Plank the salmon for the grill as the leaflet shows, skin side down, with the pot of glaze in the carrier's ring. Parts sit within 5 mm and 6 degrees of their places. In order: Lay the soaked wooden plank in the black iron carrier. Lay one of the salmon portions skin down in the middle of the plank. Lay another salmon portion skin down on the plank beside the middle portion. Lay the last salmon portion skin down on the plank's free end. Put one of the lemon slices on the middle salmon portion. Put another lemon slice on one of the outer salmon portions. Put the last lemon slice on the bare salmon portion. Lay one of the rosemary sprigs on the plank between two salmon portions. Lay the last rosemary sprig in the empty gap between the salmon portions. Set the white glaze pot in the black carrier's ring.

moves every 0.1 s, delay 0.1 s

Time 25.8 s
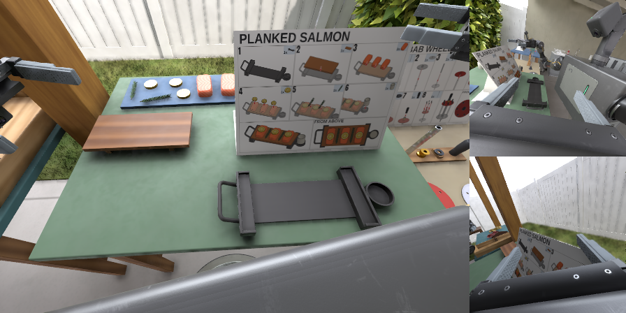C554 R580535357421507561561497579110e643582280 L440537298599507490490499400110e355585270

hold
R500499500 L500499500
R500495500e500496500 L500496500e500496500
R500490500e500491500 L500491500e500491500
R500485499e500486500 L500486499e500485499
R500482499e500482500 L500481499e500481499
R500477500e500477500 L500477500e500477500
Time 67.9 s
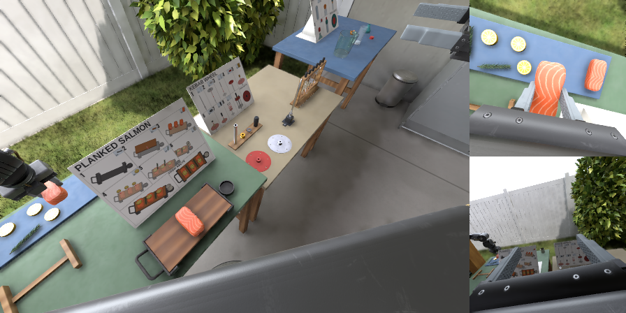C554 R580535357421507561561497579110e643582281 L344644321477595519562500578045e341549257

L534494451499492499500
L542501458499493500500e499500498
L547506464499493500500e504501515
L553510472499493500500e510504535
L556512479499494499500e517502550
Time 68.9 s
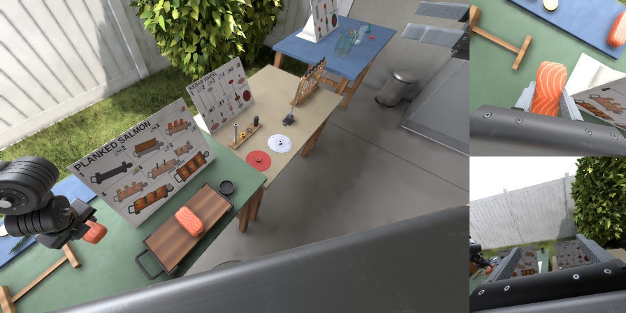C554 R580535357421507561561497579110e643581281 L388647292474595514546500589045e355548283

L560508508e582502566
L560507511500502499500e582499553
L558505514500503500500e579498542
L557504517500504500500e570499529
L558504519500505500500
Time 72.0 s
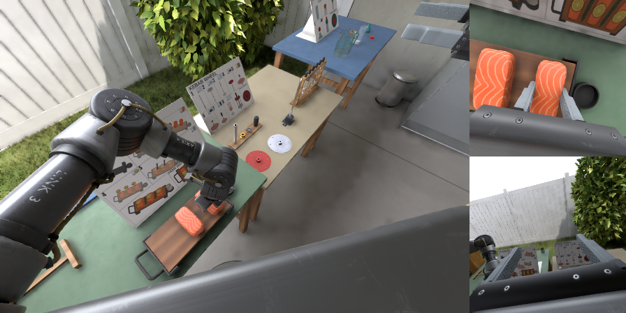C554 R580535357421507561561497579110e642582281 L471670322479596519567500574053e441565319

hold
hold
hold
hold
L501490499
L502479498
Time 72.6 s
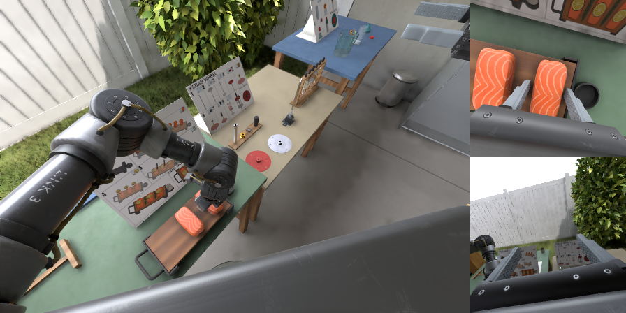C554 R580535357421507561561497579110e642582281 L471670322479596519567500574068e441565319

L502468498
L499462499500502500500
L491457504501505501500
L482454511501509502500e482454502
L473453516501512502500e479443499
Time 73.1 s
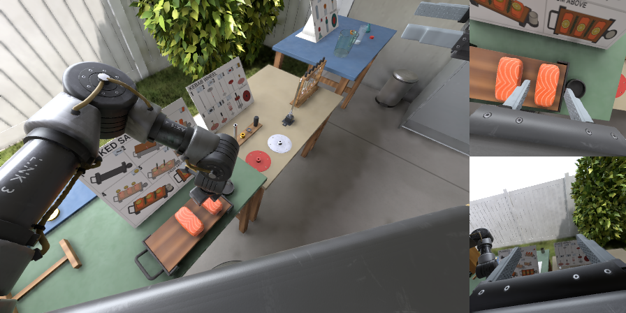C554 R580535357421507561561497579110e642582281 L470653323479595521570499571068e438553320

L469452519500514502500e470443496
L465453521501514502500e463447492
L464455523501514502500
L463457524501513502500
L462458525501513502500
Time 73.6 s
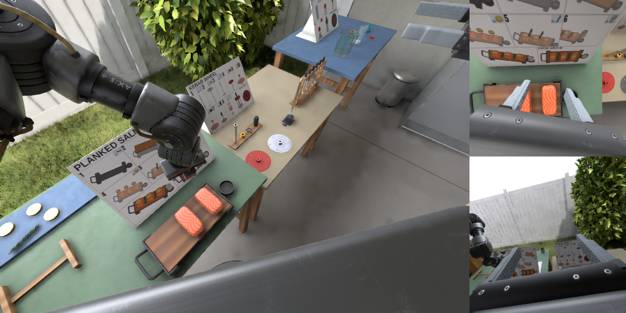C554 R580535357421507561561497579110e643581281 L453628334482594528586501551068e419524317

L460460525501512501500
L459462526501512501500
L458465528501511501500
L457467529501510501500
L456470530501508501500e463486477
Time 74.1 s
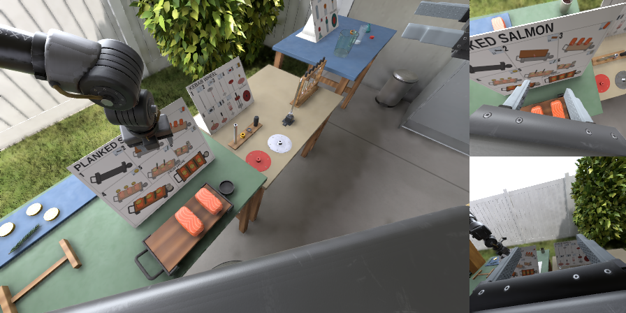C554 R580535357421507561561497579110e643581281 L433610347486594533594502534068e395512306

L454472532501507501500e468488478
L453476534500506500500e473492481
L453481534500504500500
L452485535500502500500
L451490535
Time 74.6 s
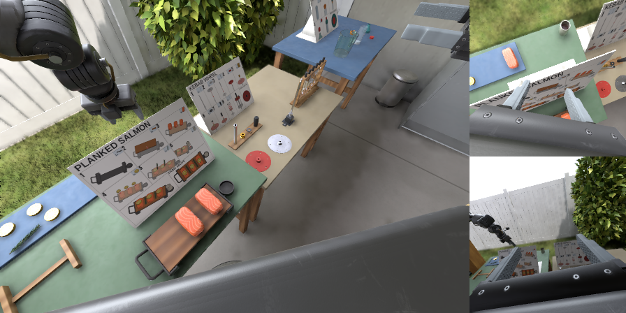C554 R580535357421507561561497579110e643582281 L411600364489593534597502526068e383510298

L450495536500499499500
L450498535500497499500
L450503535499495499500e500522510
L450508534499493499500e504530516
L450516532499491499500e510536521
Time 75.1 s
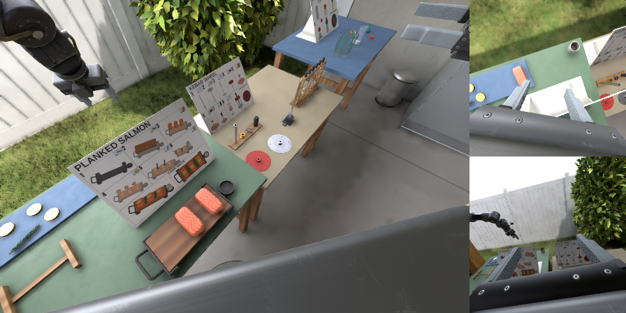C554 R580535357421507561561497579110e643582281 L389599379489594532596501530068e380515299

L451521530499490499500e519537524
L457525524499489499500e525541526
L463528518499488499500
L468533511499487500500
L470540504499486500500
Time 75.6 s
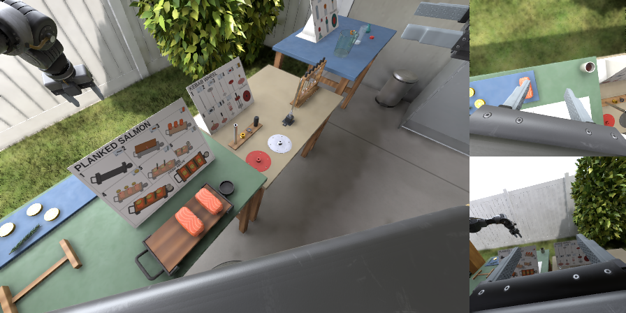C554 R580535357421507561561497579110e643582281 L366612391486595527588500548068e394539312

L475546495500485500500
L481552484500485500500e499540501
L487555475499485499500e479525490
L493552469499487499500e458516481
L499546469500489500500
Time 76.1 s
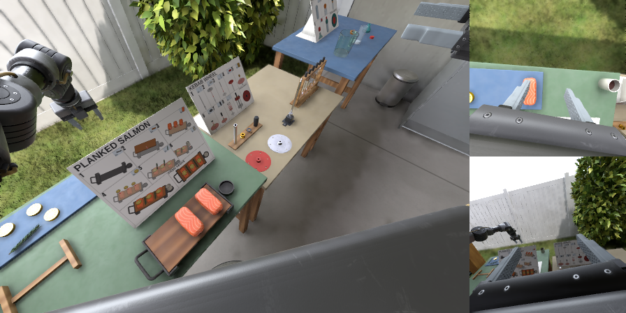C554 R580535357421507561561497579110e642582281 L358636383481596521574500567068e390555311

L503543468501491501500
L506545466500491501500
L506544468500492500500
L506541473500494499500
L504534481500496500500
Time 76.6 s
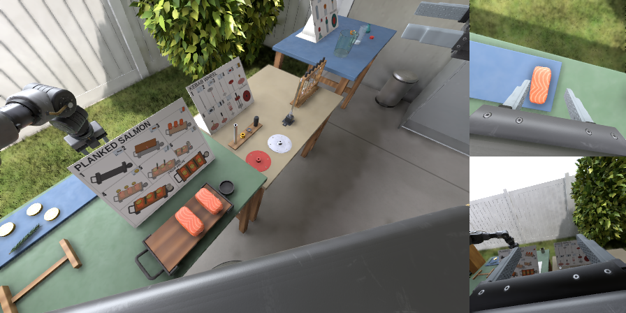C554 R580535357421507561561497579110e642582281 L359656368477596519564500577068e374564300

L502525488
L500513495500499500500
L500505498
hold
hold
hold
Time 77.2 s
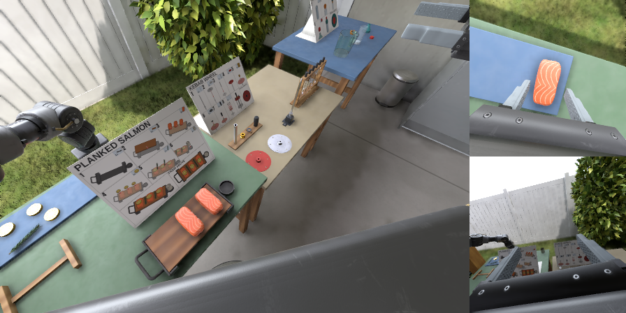C554 R580535357421507561561497579110e643582281 L360663365477596518562500578068e373568299

L498508501500500500497
L497517503
L496524503
L497524504500500500497
L497522502
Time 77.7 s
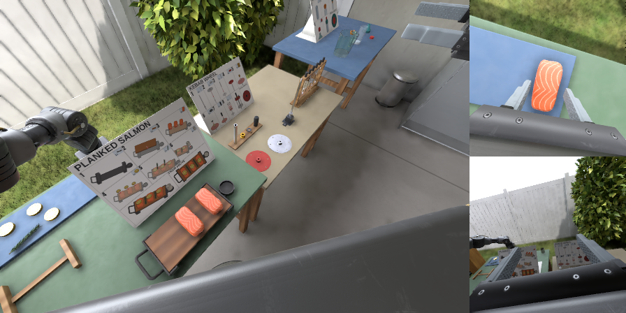C554 R580535357421507561561497579110e643582281 L359669366477596518562500578062e377572300

L498518502500500500497
L499511501
L499504500500500500497
hold
L500500500500500500497
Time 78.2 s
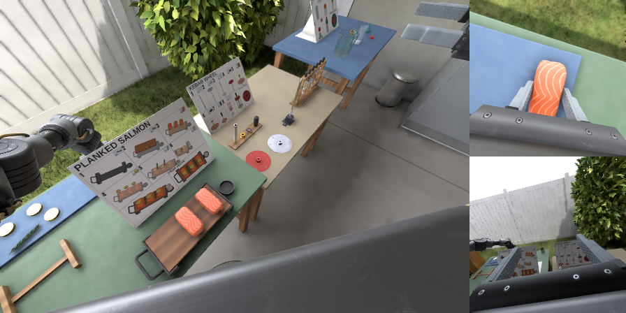C554 R580535357421507561561497579110e643582281 L358676367477596518562500578056e382578302

hold
L500500501500500500497
L500500500
L500500500500500500497
hold
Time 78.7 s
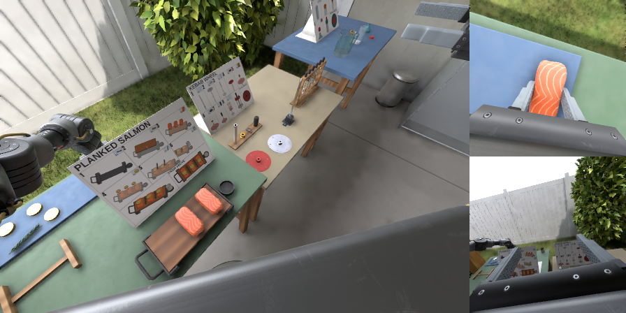C554 R580535357421507561561497579110e643582281 L358676367477596518562500578049e383578302

L500500500501500500497
hold
L500500500500500500497
hold
L500499500
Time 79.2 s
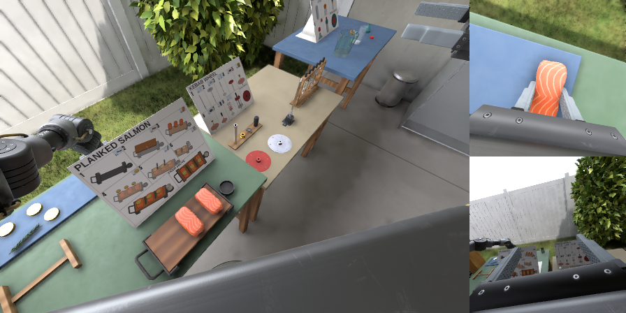C554 R580535357421507561561497579110e643582281 L358675367477596518562500578045e382578302

L500493500
L500485500
L500480500500500500497
L499480499
L500488499
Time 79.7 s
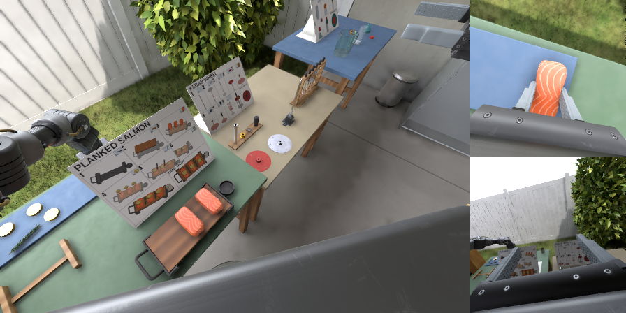C554 R580535357421507561561497579110e643582281 L358670367477596518562500578044e379575301

L500494500
hold
hold
hold
hold
L499490496
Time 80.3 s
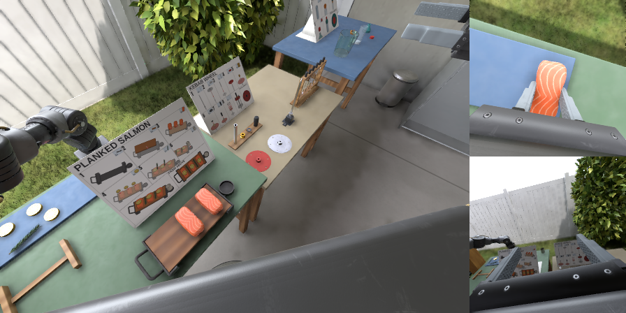C554 R580535357421507561561497579110e643582281 L358668367477596518562500578044e378573301

L497480492
L494469483
L491464474
L488461465
L487459460
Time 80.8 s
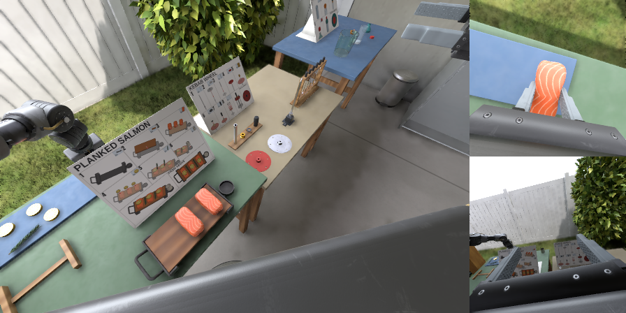C554 R580535357421507561561497579110e643582281 L356656360477596518562500578044e363562291

L487460456
L488462454
L488465452
L489467450500499499500
L489469447e476478452
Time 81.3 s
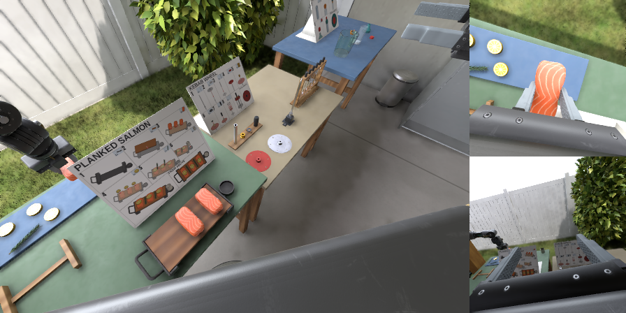C554 R580535357421507561561497579110e643582281 L350640341477595518562500578044e349554274

L491472445499498500500e481472452
L495478443499497500500e484475454
L500486443499496500500e487482455
L507498446499495499500e490494461
L513509451499494499500e493503470
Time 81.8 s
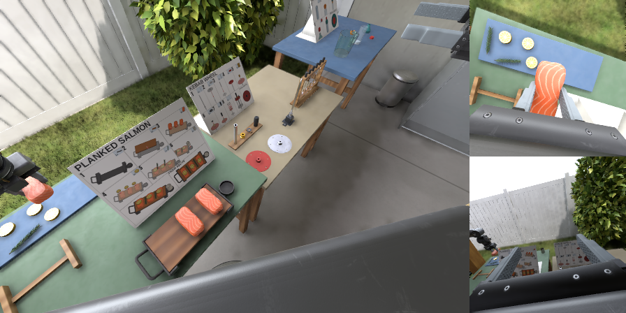C554 R580535357421507561561497579110e643582281 L347628315476595518559500581044e339543251

L522522458499493500500e497507486
L530531465499494500500
L537537473499494500500
L541538479500495500500
L545538484500496500500
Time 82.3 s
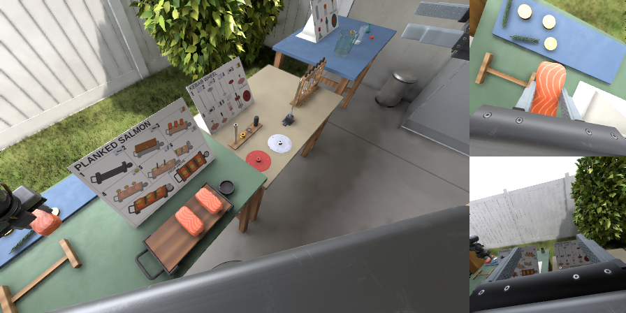C554 R580535357421507561561497579110e643581281 L358638296475596515551500586044e338547246

L548535488500497499500
L551531490
L553527492
L556521494500501500500e544519574
L558515495500503500500e559511582
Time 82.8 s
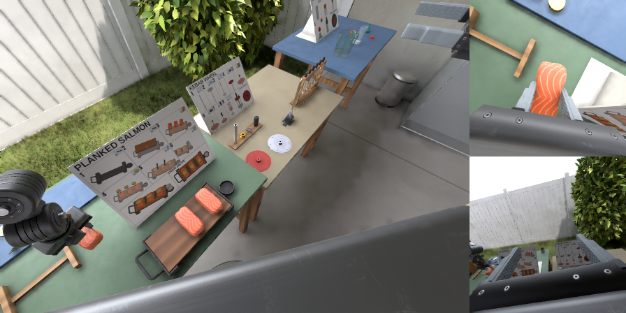C554 R580535357421507561561497579110e643581281 L381655290474596514547500588044e347558270

L560508496500505500500e577503587
L561503495499506500500e594499583
L561498496499506500500e607495573
L561495496500507500500e614495559
L560493496500508500500e616493541
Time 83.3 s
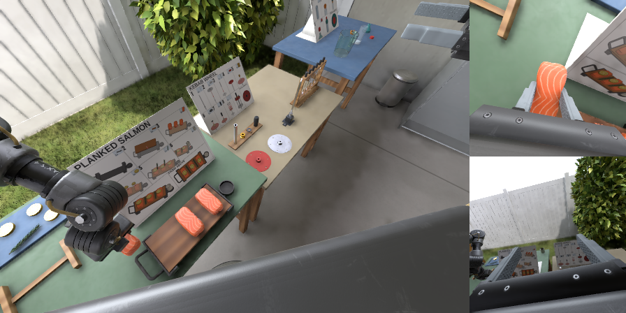C554 R580535357421507561561497579110e643582281 L409659287476596516554500584044e386561308

L558493496500508500500e609491526
L552496497500508500500e589493513
L544499498499507500500
L530505500499506500500
L518510501
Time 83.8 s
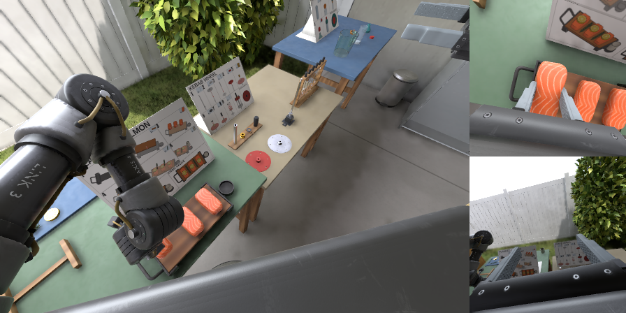C554 R580535357421507561561497579110e642582281 L435657286478596519564500577044e431558320

L507509501500502500500
hold
hold
hold
hold
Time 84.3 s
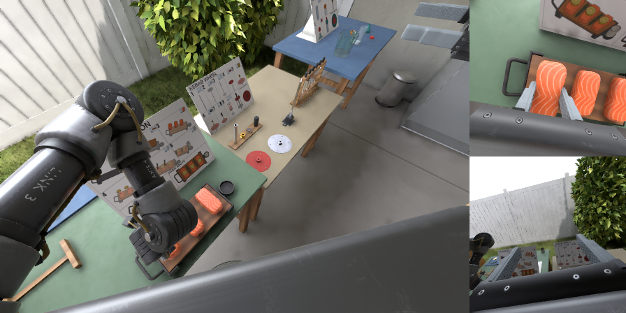C554 R580535357421507561561497579110e643582281 L440660286478596519567500574044e436561320

hold
L499507501
L499514502501499500500
L498518502
L498518502
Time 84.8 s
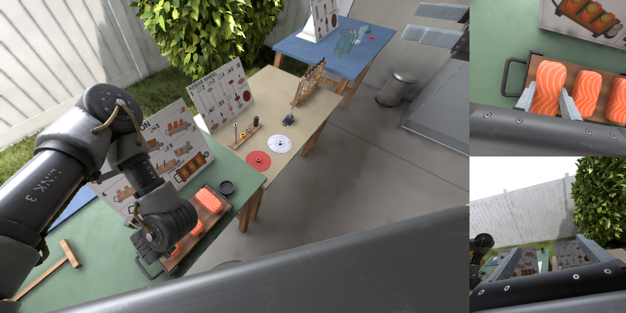C554 R580535357421507561561497579110e642582281 L440663286478596519567500575044e435563319

L498516502
L498515501500500500523
L498509501
hold
hold
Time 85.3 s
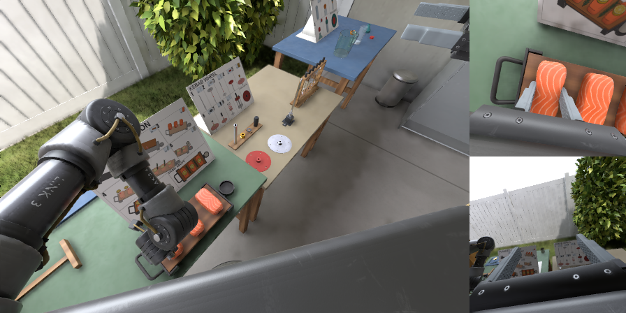C554 R580535357421507561561497579110e642582281 L439670287478595520566500575044e431570318

hold
hold
hold
hold
hold
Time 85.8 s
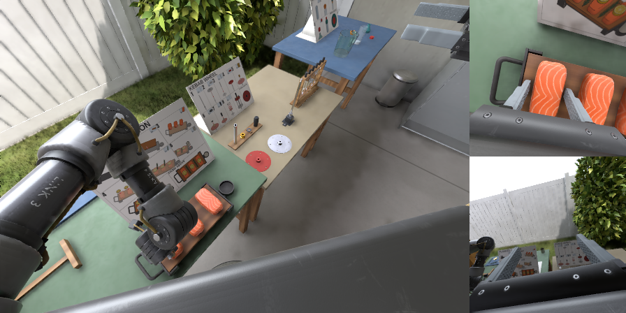C554 R580535357421507561561497579110e642582281 L439670287478595520566500575067e431570318

hold
L501490499
L502479498
L503470497
L501468497
L493473501499499499500
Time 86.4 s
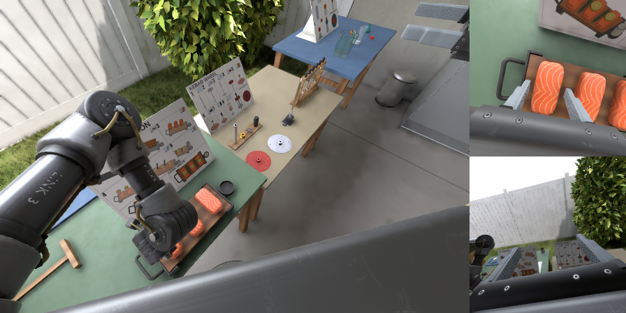C554 R580535357421507561561497579110e642582281 L440664287478596520566500575067e434564319

L482483506498498499500
L467493510498497499500
L454500512498497499491e419489491
L445503509498497499500e408490482
L441503503e401497469
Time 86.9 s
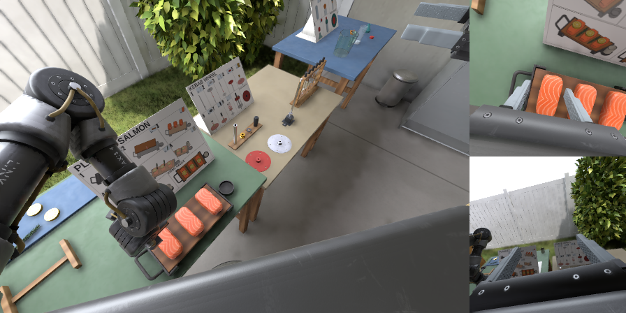C554 R580535357421507561561497579110e642582281 L429656290478596517564501577063e415555319

L439500496500498501500e403503459
L438497492501498502500e413499451
L438496491502498503500e417500442
L438495493503498503500e420500429
L438495496503498503500e424502416
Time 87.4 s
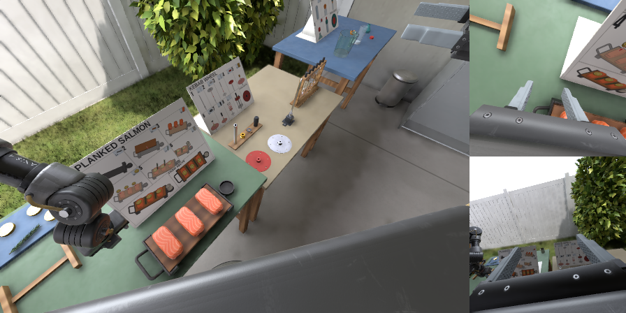C554 R580535357421507561561497579110e642582281 L397656289476596516561502579058e363554292

L438496500502498503500e435502410
L438497506502498502500e449503409
L438499511502498502500e465503420
L440501516502499502500e476506433
L442501521502499502500
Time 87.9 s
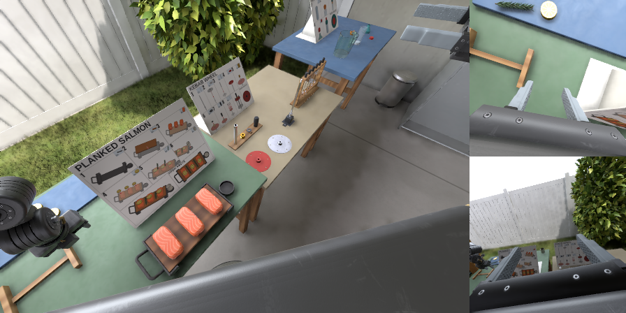C554 R580535357421507561561497579110e643582281 L370654291472594518558502581058e342555259

L443504524502498501500
L444506527502498501500
L446508529
L448510530501499501500
L455513529502499501500
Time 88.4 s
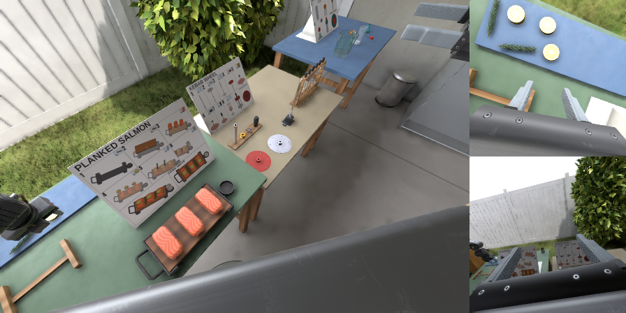C554 R580535357421507561561497579110e642582281 L342657302469593519556501583058e338556245

L462516525
L474517519501499500500
L485516512
L494511507
hold
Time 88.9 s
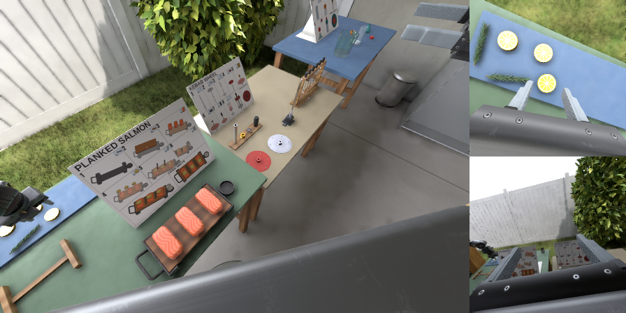C554 R580535357421507561561497579110e643582281 L326664312469593520554500584058e340560251

hold
hold
hold
L500508501
L499515501
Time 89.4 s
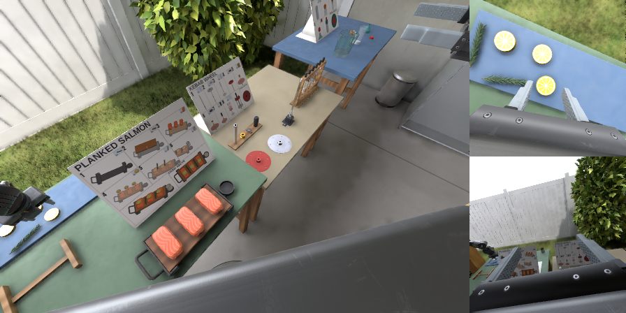C554 R580535357421507561561497579110e642582281 L325665313469593520554500584058e340560252

L498521501e504508510
L497521502500500501497
L497520502
L498517502
L499510501501500500497
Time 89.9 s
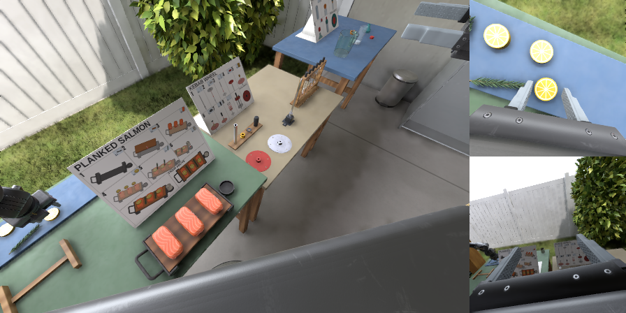C554 R580535357421507561561497579110e643582281 L324674314468593520554501584055e343565257

hold
L500500499500500500497
hold
L500499500500500500497
hold
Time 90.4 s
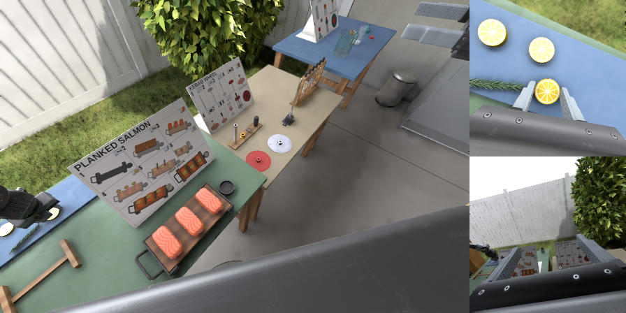C554 R580535357421507561561497579110e643582281 L324676314468593520554500584047e343566257

hold
L500500500500500500497
hold
L500499500
L500492500
L500484500
L500481500
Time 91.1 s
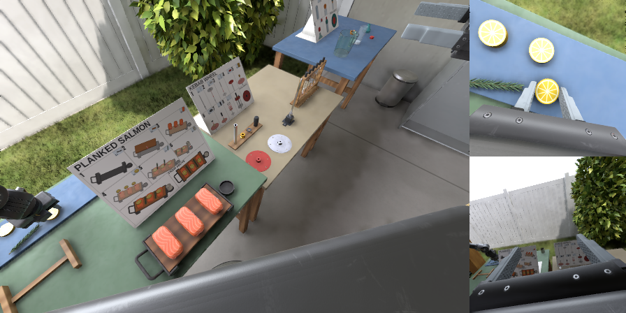C554 R580535357421507561561497579110e643582281 L324675314468593520554500584045e343566257

L500482499
L500489500
hold
hold
hold
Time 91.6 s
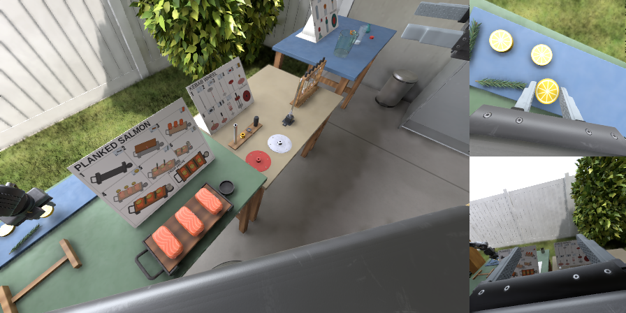C554 R580535357421507561561497579110e642582281 L324669314468593520554500584045e341562254

hold
L503490497500501500500
L508481493500503500500
L518474485500507500500
L529475477500511500500
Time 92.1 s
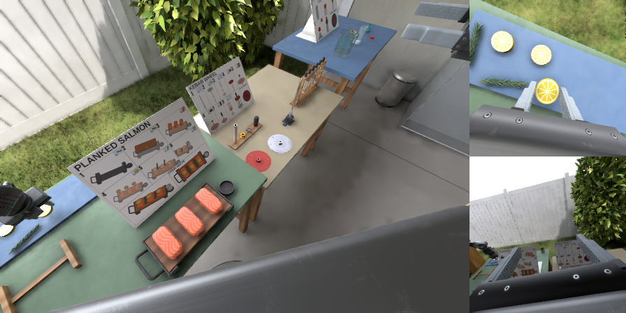C554 R580535357421507561561497579110e643582281 L326664312469593521556500583045e339559249

L539480470500514500500
L547485467500516499500
L551491468500516499500
L554494470500516500500e498497480
L557499474500516500500
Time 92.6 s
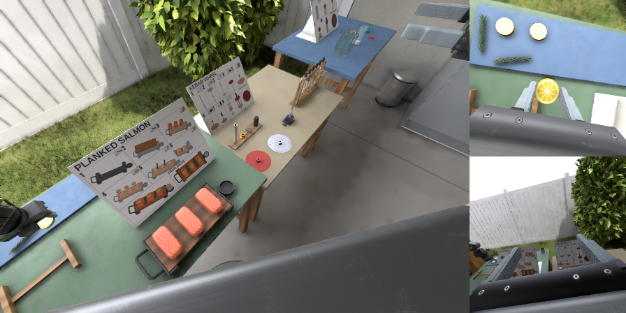C554 R580535357421507561561497579110e642582281 L343656300474592528572500569045e337556236

L559501480499515500500
L561504486499512499500
L561503494500509499500
L562504500500505499500
L562503504
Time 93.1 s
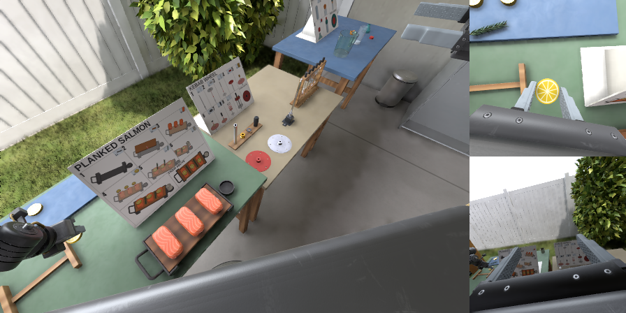C554 R580535357421507561561497579110e643582281 L375657290481593533586500551045e339560247

L558501508499499500500
L555499509499497500500e565504619
L551497510499495501500e585499619
L548496509500494501500e600497605
L548495509500493501500e608495585
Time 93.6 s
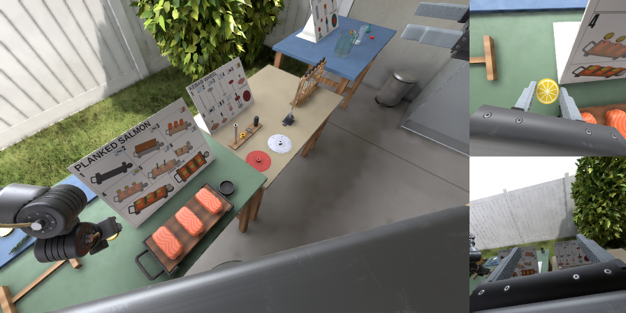C554 R580535357421507561561497579110e643582281 L400657293481593532585499552045e361563288

L551494509500491501500e617487569
L556493510500490501500e623475555
L559492511500489501500e617468536
L560493512499489501500e597470518
Re501499498 L560494511499488501500
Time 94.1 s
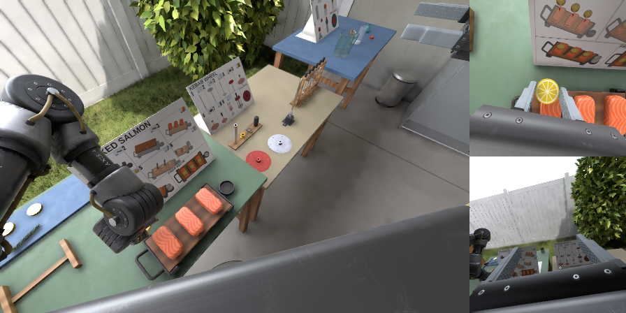C554 R580535357421507561561497579110e642582281 L428654298476593529576499565045e424553320

L557497510499488500500
L551500510500489500500
L543507508500490499500
L530510508500493500500
L517512506500496500500
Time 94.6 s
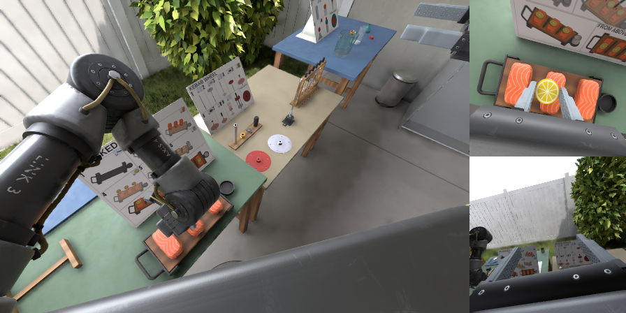C554 R580535357421507561561497579110e643582281 L453654303471593524563500578045e444551320

L507510503
hold
hold
hold
L499501500
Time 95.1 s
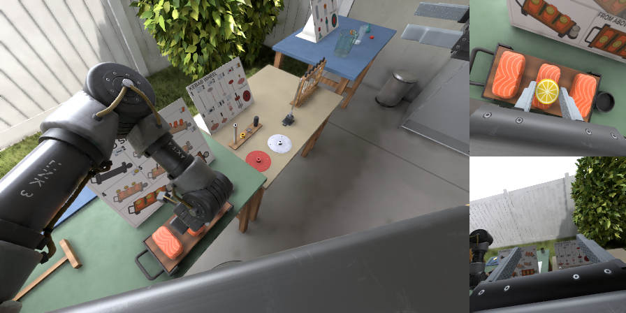C554 R580535357421507561561497579110e643582281 L456657304470593523561500579045e445553319

L499508500
L498515501500500499500
L497519501
L496517502500500500513
L498511501500500500500
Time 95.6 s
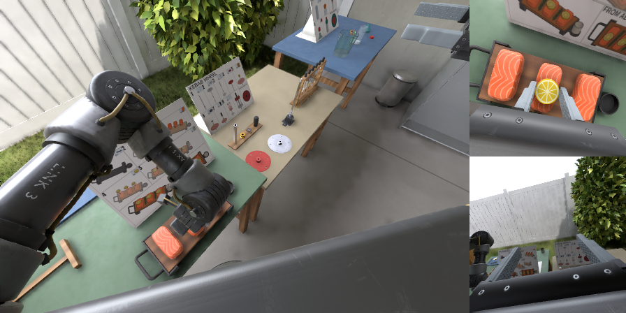C554 R580535357421507561561497579110e642582281 L455662304471593523561500579045e444557319

hold
hold
hold
hold
hold
